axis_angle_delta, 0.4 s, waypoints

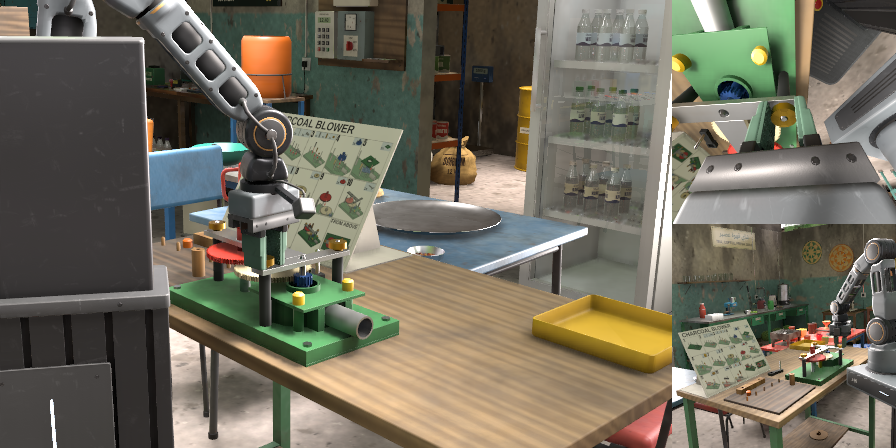R 88 -274 130, 0 0 -100, -58 81 0, 27. Base. Camera -1087 -109 474, 95 -22 -24, -22 -97 1

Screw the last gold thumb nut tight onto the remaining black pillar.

position: 0.0 0.0 0.0; rotation: 0.01 0.00 -1.00 47.6; gripper: 2.1
base: 0.1 0.0 0.0
